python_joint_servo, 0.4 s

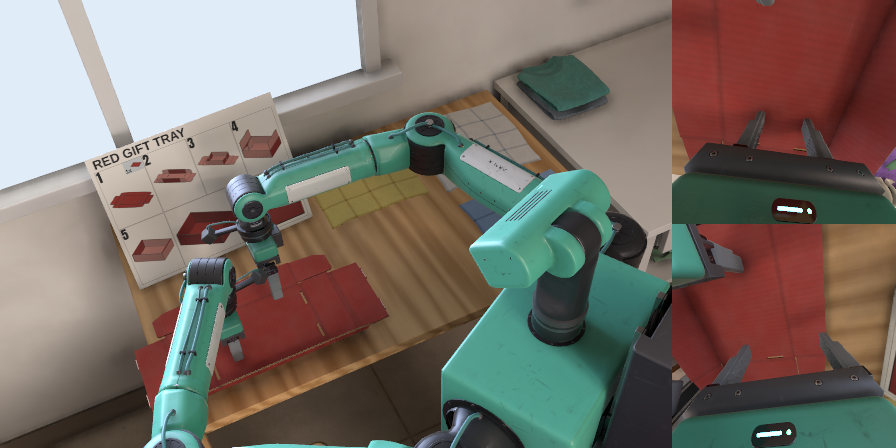R joints 94 11 -93 70 101 -89 -2, 654 14 823, -11 6 -99, 87 -48 -12, 100. L joints 85 34 -86 91 86 -91 -62, 634 158 775, 0 0 -100, -88 48 0, 55. Torso joints 450. Base. Camera -170 663 2040, 47 -50 -72, -79 -61 -9
right.servo_j([1.633, 0.188, -1.618, 1.216, 1.762, -1.561, -0.040])
right.gripper.move(0.100)
left.servo_j([1.481, 0.589, -1.509, 1.580, 1.495, -1.582, -1.083])
left.gripper.move(0.055)
torso.move(0.450)
base.move(0.000, 0.000, 0.000)

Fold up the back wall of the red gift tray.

right.servo_j([1.619, 0.179, -1.608, 1.156, 1.780, -1.577, -0.088])
left.servo_j([1.463, 0.588, -1.519, 1.574, 1.481, -1.562, -1.077])
left.gripper.move(0.054)
torso.move(0.449)
